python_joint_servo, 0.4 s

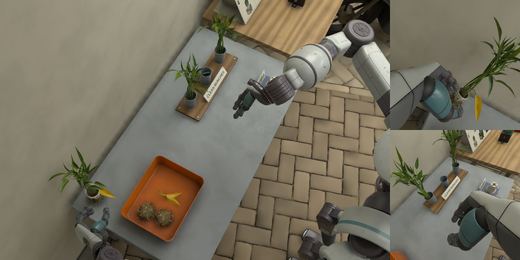R joints 120 41 -81 120 -111 93 -22, 697 -36 251, 26 58 -77, 37 -80 -47, 32, tips 21 32 153, 30 84 154, 6 84 155. L joints 86 61 -50 59 110 -43 31, 918 594 153, 35 -78 -52, -84 -51 18, 42, tips 21 -27 153, 33 -89 154, 9 -90 154. Torso joints 402. Base. Camera 426 689 1598, 24 -37 -90, -82 -57 2
right.servo_j([2.093, 0.716, -1.420, 2.098, -1.935, 1.628, -0.390])
right.gripper.move(0.032)
right.move_thumb(0.021, 0.032, 0.153)
right.move_index(0.030, 0.084, 0.154)
right.move_middle(0.006, 0.084, 0.155)
left.servo_j([1.502, 1.072, -0.864, 1.029, 1.924, -0.748, 0.547])
left.gripper.move(0.042)
left.move_thumb(0.021, -0.027, 0.153)
left.move_index(0.033, -0.089, 0.154)
left.move_middle(0.009, -0.090, 0.154)
torso.move(0.402)
base.move(0.000, 0.000, 0.000)

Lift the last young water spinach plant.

right.servo_j([2.089, 0.661, -1.397, 2.081, -1.931, 1.631, -0.304])
right.move_thumb(0.022, 0.031, 0.153)
right.move_middle(0.005, 0.084, 0.154)
left.servo_j([1.497, 0.873, -0.684, 0.692, 2.061, -0.769, 0.056])
